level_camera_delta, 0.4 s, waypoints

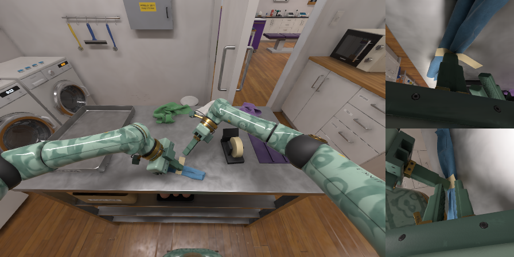R -23 424 294, -62 56 -55, 14 77 63, 17. L -51 450 241, 57 82 1, 14 -11 98, 0. Base. Head 0 45. Camera 477, 0 71 71, 100 0 0

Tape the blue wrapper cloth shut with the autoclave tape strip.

R507495506500500500500 L500503500500500501501 B500500500 E500500
